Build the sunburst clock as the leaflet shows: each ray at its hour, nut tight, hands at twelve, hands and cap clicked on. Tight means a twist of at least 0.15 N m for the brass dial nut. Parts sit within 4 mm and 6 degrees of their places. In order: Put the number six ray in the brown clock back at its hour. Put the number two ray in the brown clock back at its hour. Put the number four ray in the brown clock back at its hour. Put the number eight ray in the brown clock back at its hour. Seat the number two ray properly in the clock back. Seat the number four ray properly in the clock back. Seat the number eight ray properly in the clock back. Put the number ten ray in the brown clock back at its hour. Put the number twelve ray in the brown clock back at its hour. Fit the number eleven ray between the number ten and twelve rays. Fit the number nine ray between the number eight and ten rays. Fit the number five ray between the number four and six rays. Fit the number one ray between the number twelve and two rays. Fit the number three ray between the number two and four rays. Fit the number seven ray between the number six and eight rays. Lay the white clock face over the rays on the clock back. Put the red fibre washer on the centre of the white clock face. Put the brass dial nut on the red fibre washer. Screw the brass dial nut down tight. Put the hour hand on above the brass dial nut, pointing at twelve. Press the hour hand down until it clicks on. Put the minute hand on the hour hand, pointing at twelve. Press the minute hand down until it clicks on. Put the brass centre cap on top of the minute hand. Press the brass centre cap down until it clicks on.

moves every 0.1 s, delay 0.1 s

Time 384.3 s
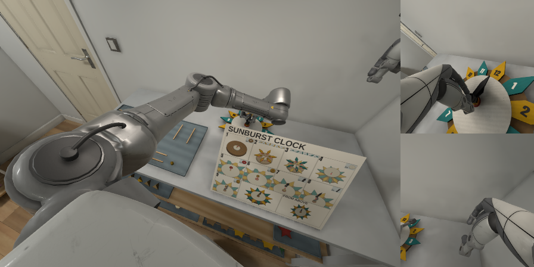C548 R629552357489599509565500576017t516528622i518574624m507547580r489544572e635513248 L566636399500600501567500426000t519457620i519439624m507453580r490456571e499565357 E535548

L499507499
L499509499t498508505
L499512499
L499513498t498509505
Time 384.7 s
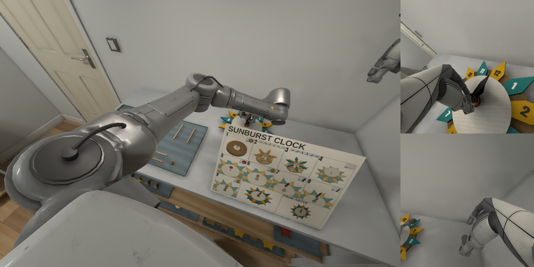C547 R629552357489599509565500576017t516528622i518574624m507547580r489544572e636513248 L566636400501600501567500426000t519457620i519439624m507453580r490456571e499565357 E535548

L498513498t498510506
hold
L500513499t498511507
L500512500t497512507
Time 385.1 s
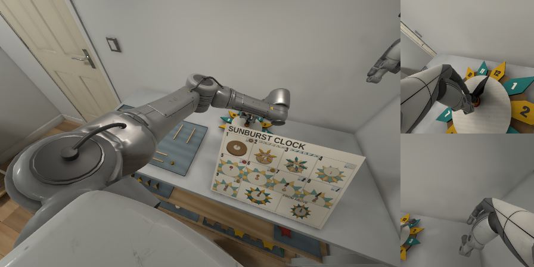C547 R629552357489599509565500576017t516528622i518574624m507547580r489544572e636514249 L566637400501600502567501426000t519457620i519439623m507453580r490456571e499566358 E535548

L499511499t497513508
L499508499i499499501
L499504498t497514508
L499502498
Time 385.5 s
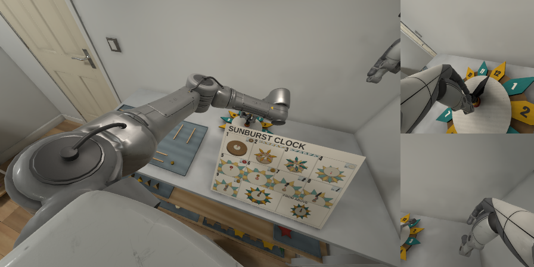C547 R629552357489599509565500576017t516528622i518574624m507547580r489544572e636514249 L566636400501600501567500426000t518457621i519439624m507453580r490456571e499566357 E535548

L499499498t497514506i500501500
L500499497
Lt498508502
L499498498t501494497
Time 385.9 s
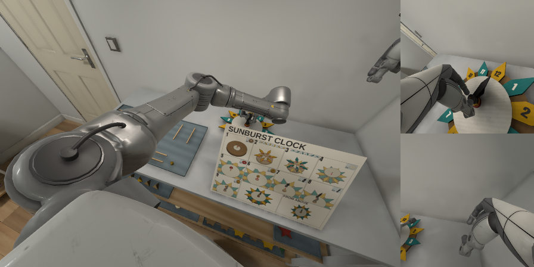C548 R629552357489599509565500576017t516528622i518574624m507547580r489544572e635513247 L566636399500600500567500426007t516469627i519439624m507453580r490456571e498565357 E535548

Lt502490495
hold
Lt501496498
Lt500499499i500499499
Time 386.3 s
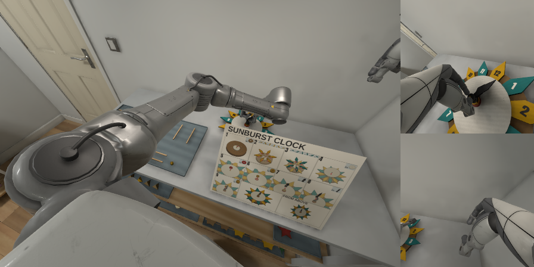C548 R629552357489599509565500576017t516528622i518574624m507547580r489544572e635513247 L566635399500600500567500426000t518461623i519439624m507453580r490456571e498565357 E535548

Lt500503499i500495499
Lt499507500i499492500
Lt498510500i498490500
Lt499508500i499492500
